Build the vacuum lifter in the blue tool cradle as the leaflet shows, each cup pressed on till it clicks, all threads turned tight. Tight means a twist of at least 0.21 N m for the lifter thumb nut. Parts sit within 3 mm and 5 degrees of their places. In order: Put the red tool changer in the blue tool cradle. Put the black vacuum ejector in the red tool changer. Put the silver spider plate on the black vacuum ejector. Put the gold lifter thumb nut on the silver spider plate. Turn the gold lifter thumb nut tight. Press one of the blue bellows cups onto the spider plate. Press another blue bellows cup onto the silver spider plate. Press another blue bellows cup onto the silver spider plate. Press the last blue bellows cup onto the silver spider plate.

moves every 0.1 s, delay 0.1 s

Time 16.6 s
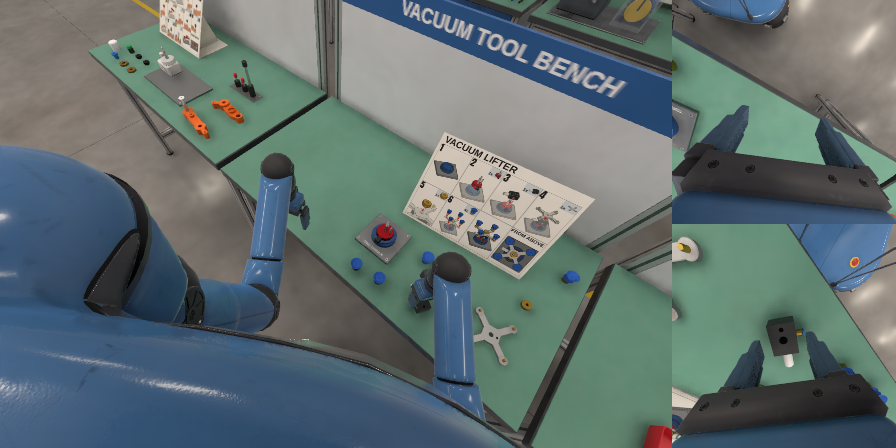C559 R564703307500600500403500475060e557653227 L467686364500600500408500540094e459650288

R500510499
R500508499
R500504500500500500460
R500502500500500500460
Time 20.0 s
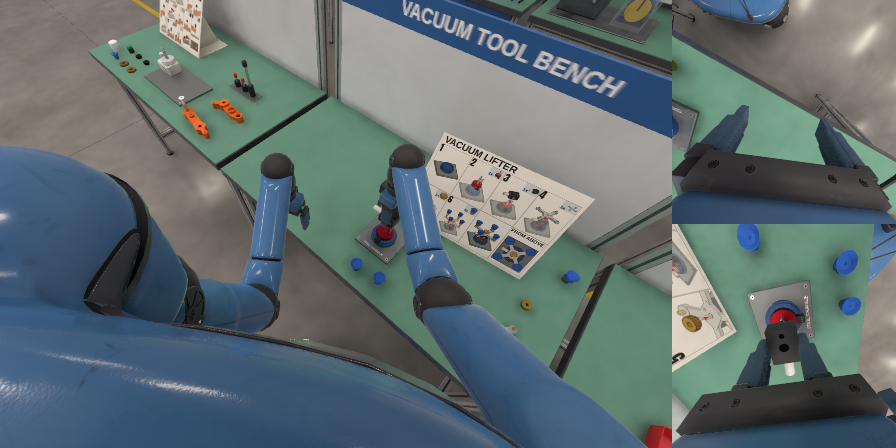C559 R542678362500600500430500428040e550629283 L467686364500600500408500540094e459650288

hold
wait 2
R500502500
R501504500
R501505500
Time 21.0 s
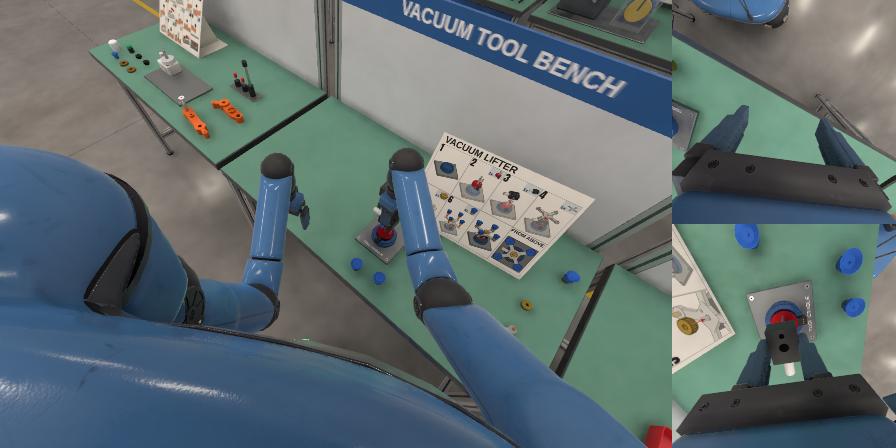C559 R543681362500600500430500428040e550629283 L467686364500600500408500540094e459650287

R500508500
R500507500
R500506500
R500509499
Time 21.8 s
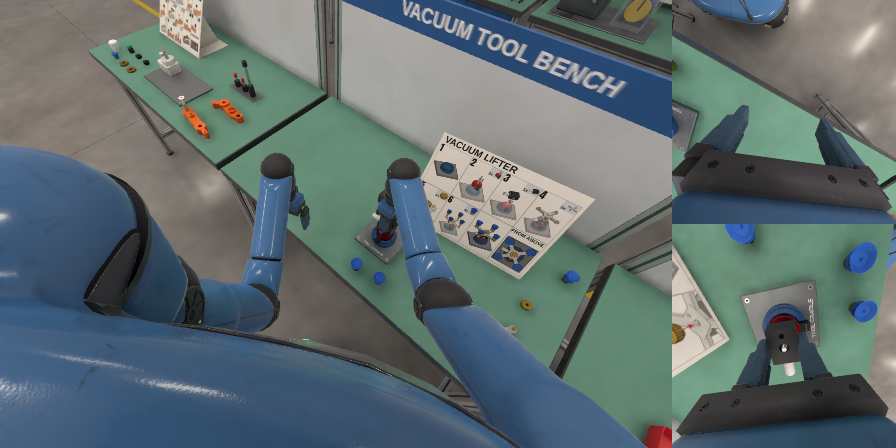C559 R543689362500600500430500428040e550629283 L467686364500600500408500540094e459650287

R500510500
R500507500
R500504500
hold
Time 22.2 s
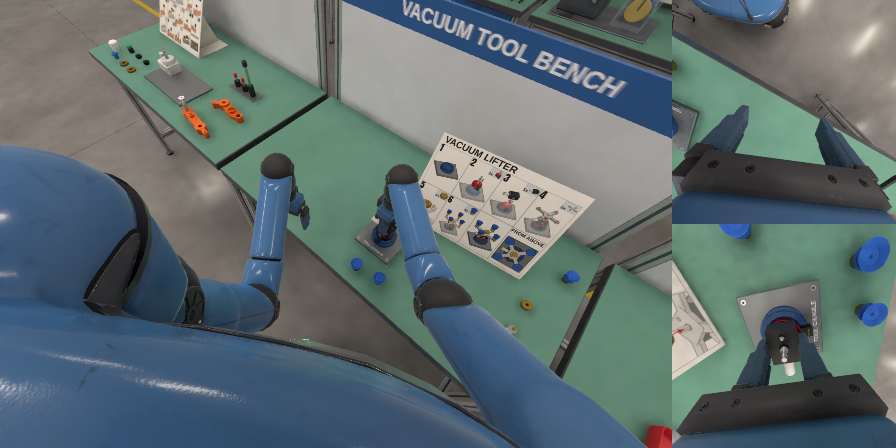C559 R543694362500600500430500428040e550629283 L467686364500600500408500540094e459650287

hold
hold
R500501500500501500517
hold
R500500499500500500500
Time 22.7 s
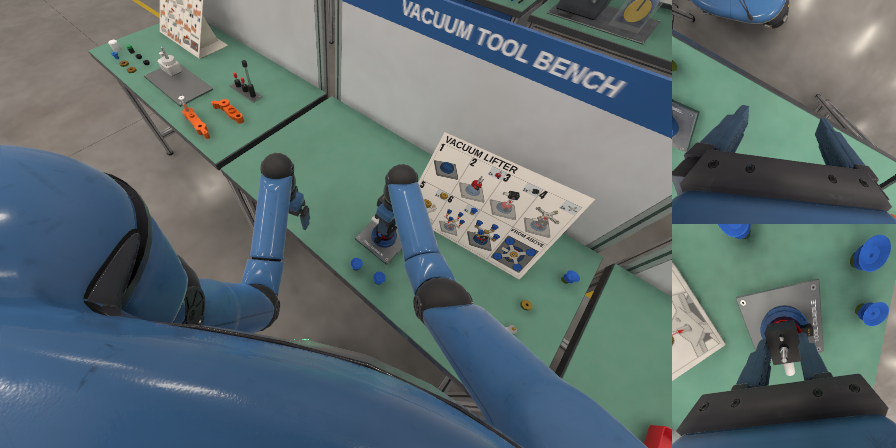C559 R543694362500600500430500429040e550629283 L467686364500600500408500540094e459650288

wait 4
R500500500
hold
hold
R500493499
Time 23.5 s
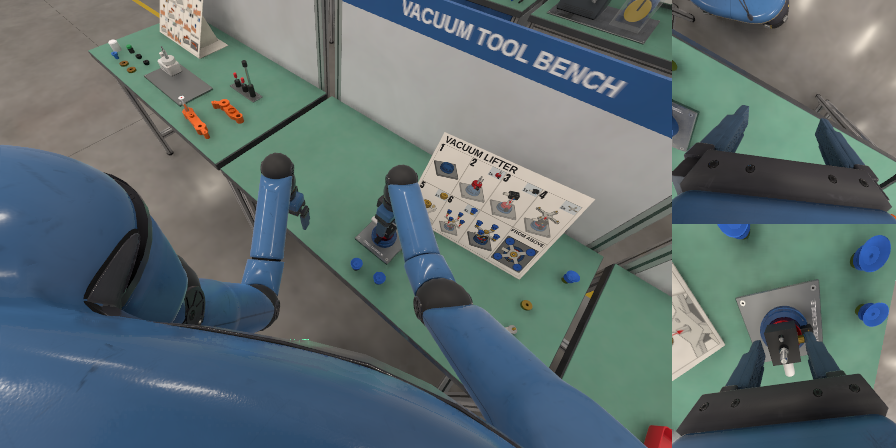C559 R543694362500600500430500429057e550629283 L467686364500600500408500540094e459650287

R503486496500502500500
R514485484500508500500
R526488471499514499511
R532492464499517499500
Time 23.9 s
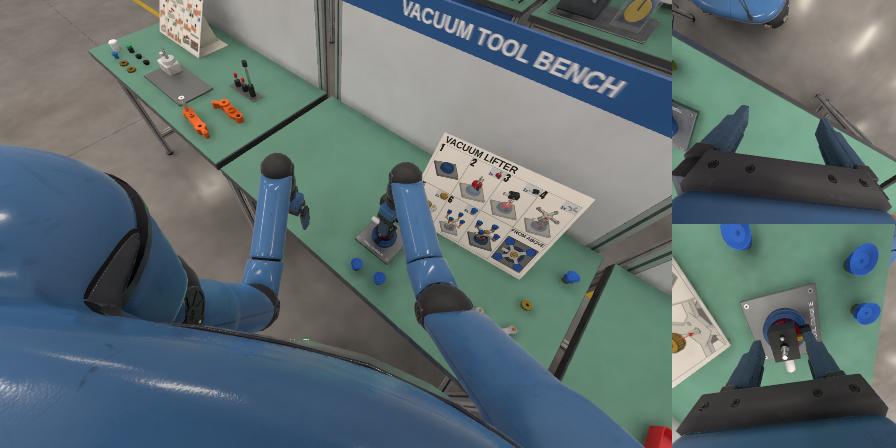C559 R545690359500600500426500433057e552632279 L467686363500600500408500540094e460650287

R534496463499519500500
R534499463499519500500
R533501463499519499500
R532504462499519499500
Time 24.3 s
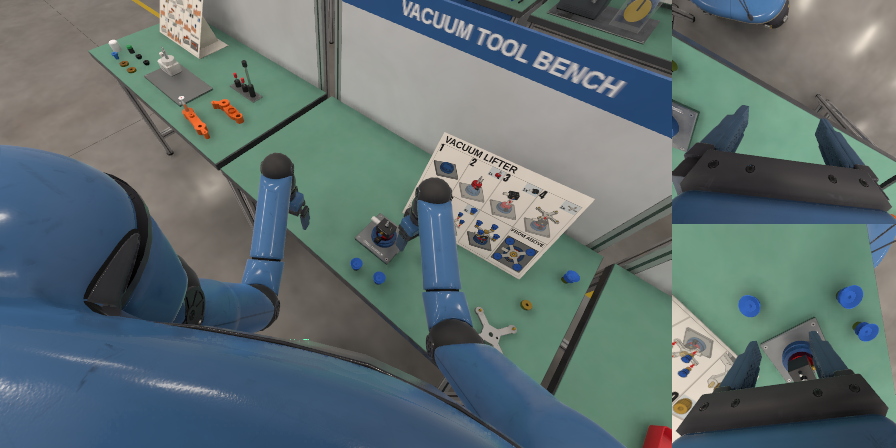C559 R559687344500600499411500455068e557642265 L467686364500600500408500540094e459650288

R532506463499519500500
R532508463499519500500
R531509463499518500500
R531511463500518500500
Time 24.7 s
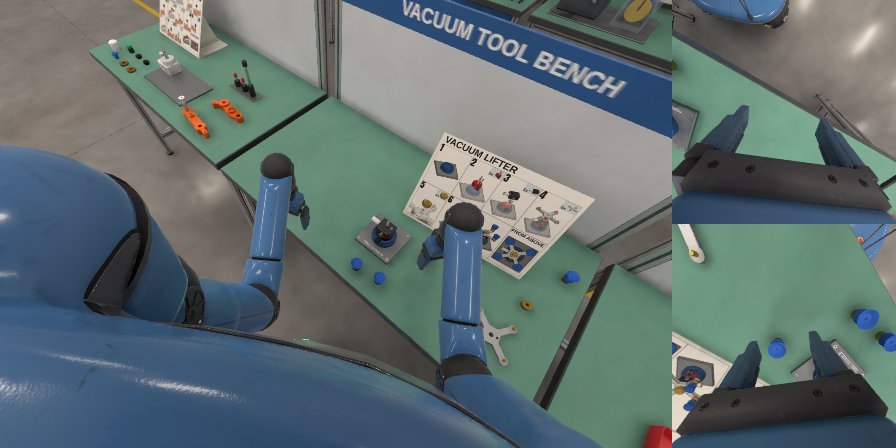C559 R574690327500600499401500483068e561648251 L467686364500600500408500540094e459650287

R531512464500519500500
R531513464500519499500
R532514464500518499500
R532515463500518500500
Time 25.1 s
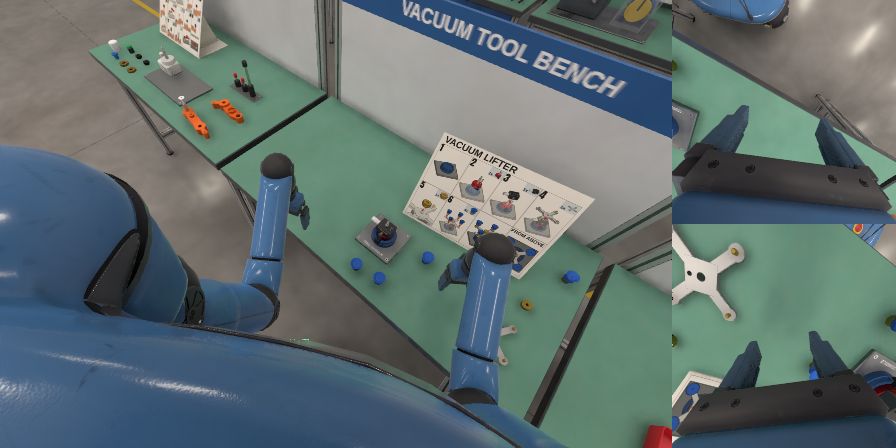C559 R587695311500600499401500512068e562651237 L467686364500600500408500540094e459650288

R532515462500518500500
R533514463500518499500
R532512465500517499500
R526509472500514499500
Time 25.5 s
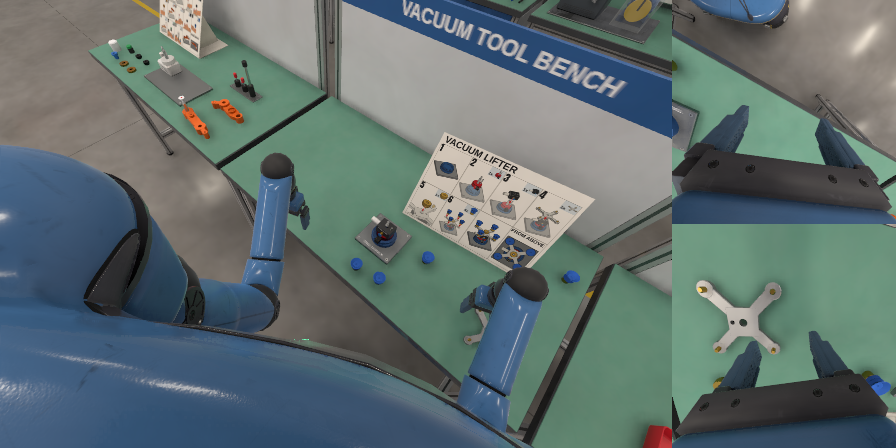C559 R602702294499600500408499539068e560652228 L467686364500600500408500540094e459650288

R518506479500510499500
R511503488500506499500
R506502494500503499500
R503501497
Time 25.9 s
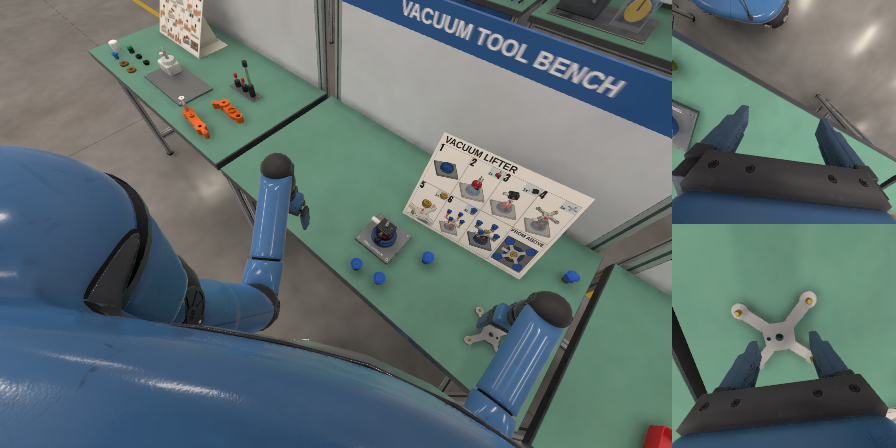C559 R610705285500600500415499553068e558653224 L467686364500600500408500540094e459650288

hold
hold
hold
hold
R500501500
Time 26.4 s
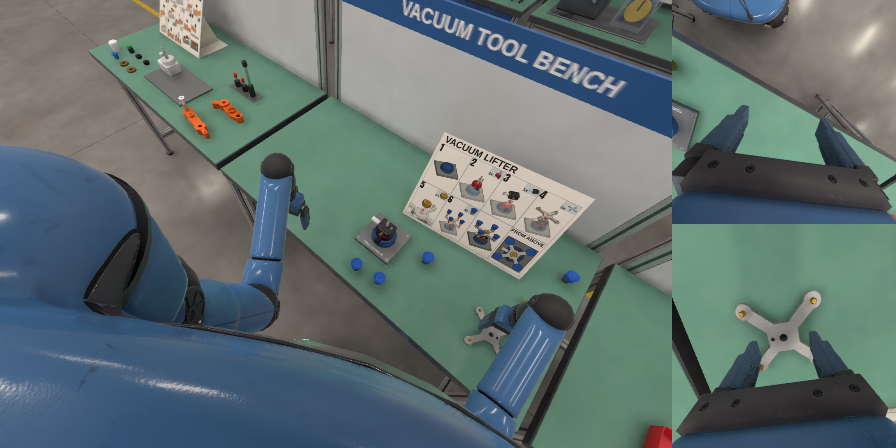C559 R611705284500600500416500554068e558653224 L467686364500600500408500540094e459650287

R500504499
R501510499
R500514500
R500513500
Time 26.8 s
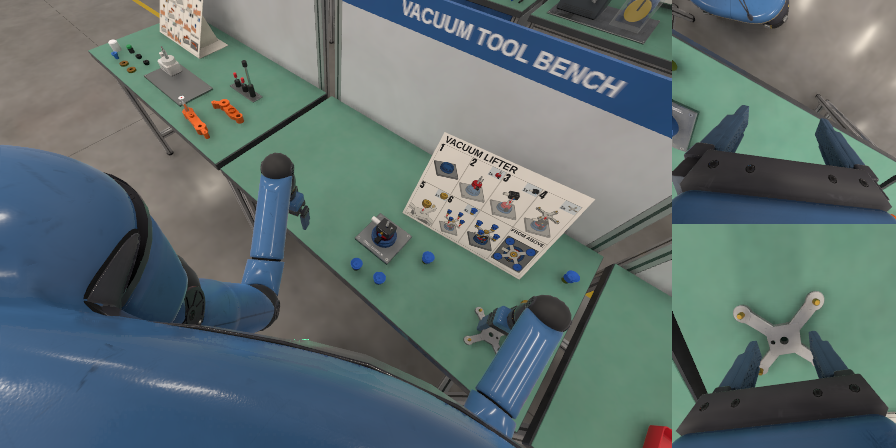C559 R611708284500600500416500554068e558653224 L467686364500600500408500540094e459650287

R500510500
R500507500
R500503500500501500460
R500501499500500500460
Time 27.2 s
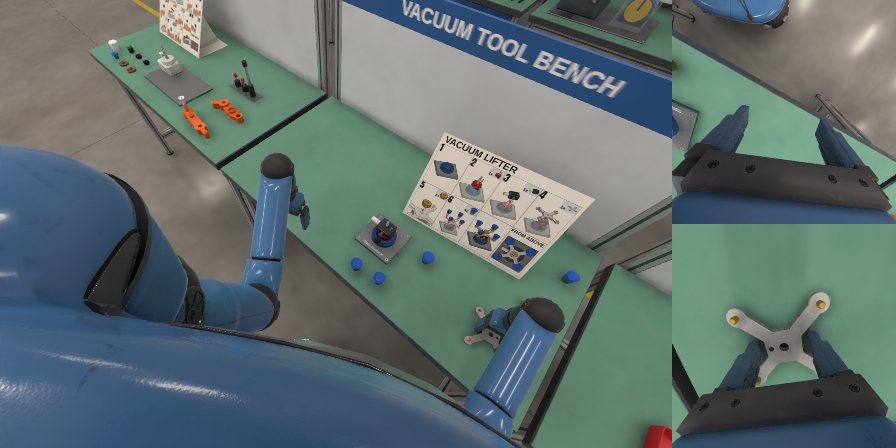C559 R611712284500600500416500554068e558653224 L467686364500600500408500540094e459650287

R500501500500500500460
hold
R500500500500500500460
R500500500500500500460
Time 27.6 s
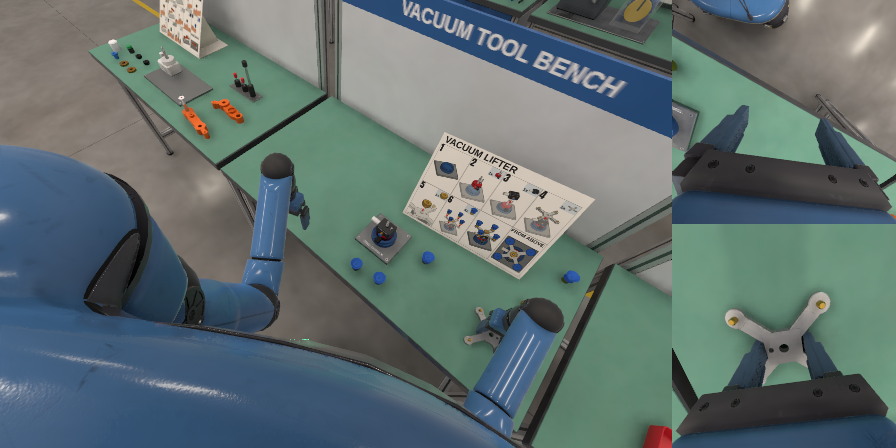C559 R611713284500600500416500554053e558653224 L467686364500600500408500540094e459650288

R500500500500500500490
R500500500500500500490
R500500500500500500490
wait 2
R499493500
R497486503
R486483515499501500500
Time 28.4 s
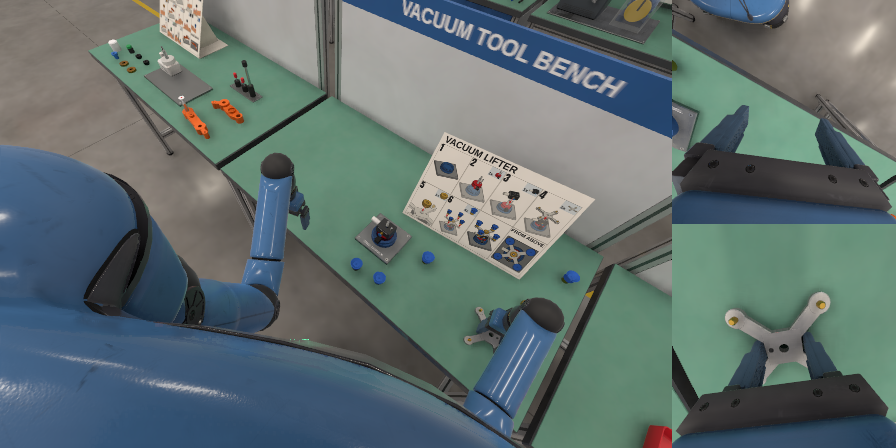C559 R611711284500600500416500554053e558653224 L467686364500600500408500540094e459650287

R475483528499502501500
R469483535499503501500
R468484537500503501500
R467485537500503501500
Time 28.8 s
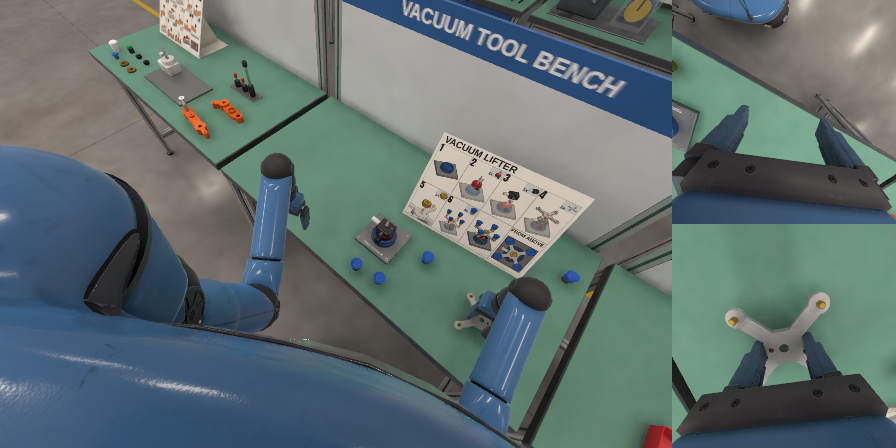C559 R602704294500600499418501557053e560653228 L467686364500600500408500540094e459650288

R467484538500503501500
R467484538500503501500
R467484537500503501500
R467484538
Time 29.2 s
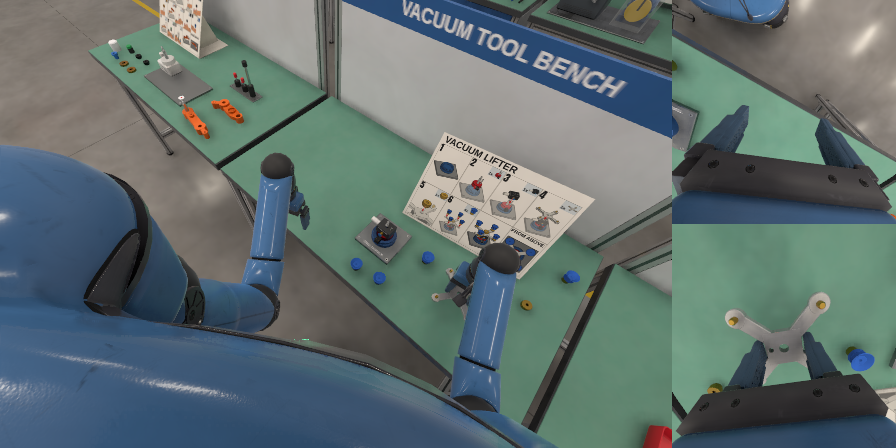C559 R587698311499600498420501560053e561651237 L467686364500600500408500540094e459650287

R467484538501502500500
R467484538501503500500
R468484537500503500500
R468484537500502500500
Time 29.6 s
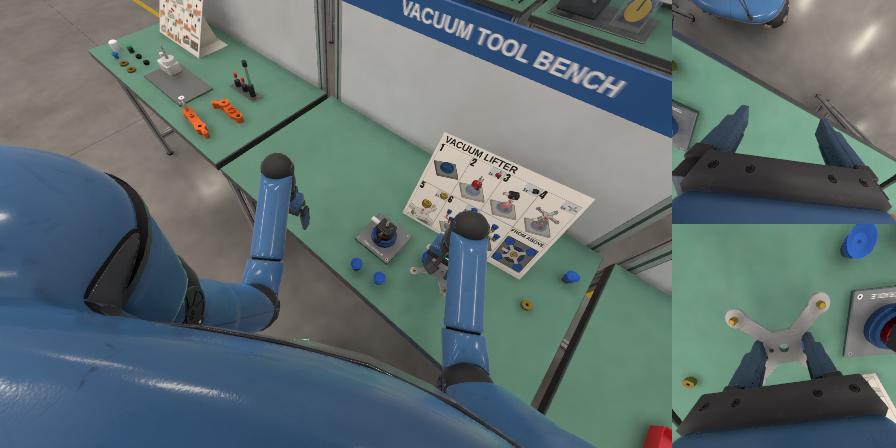C559 R573691327500600498423501563053e561648251 L467686364500600500408500540094e459650287

R467484537501502501500
R467485537501503500500
R467486537501503500500
R468487537501502500500
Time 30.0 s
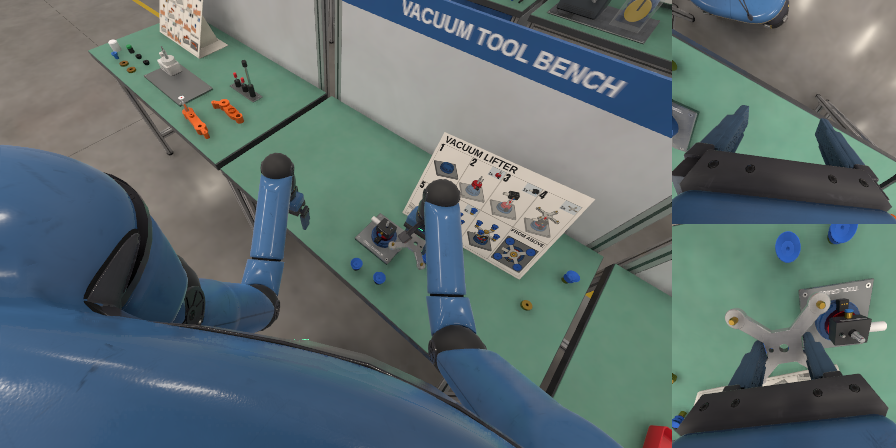C559 R558685344500600498425501567053e557641266 L467686364500600500408500540094e459650287

R469491535501502500500
R475498528501503500500
R482503519
R490504511501501500500
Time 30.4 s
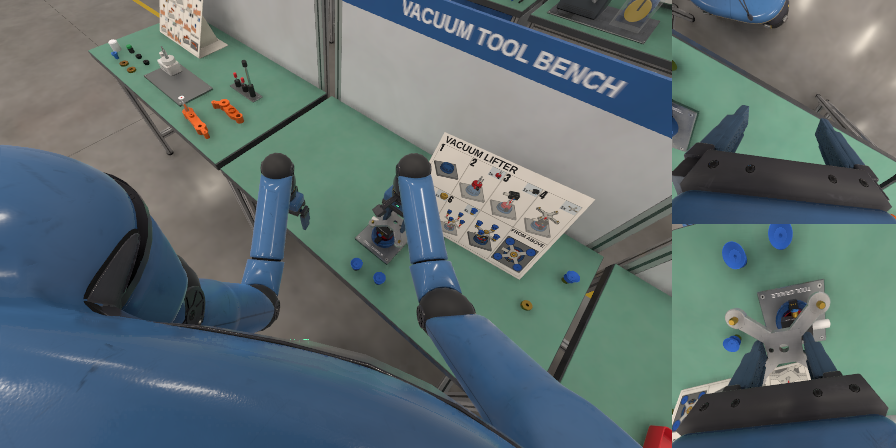C559 R545681359500600499428501569053e552631280 L467686363500600500408500540094e460650287

R496503505501501500500
R499502501
hold
hold
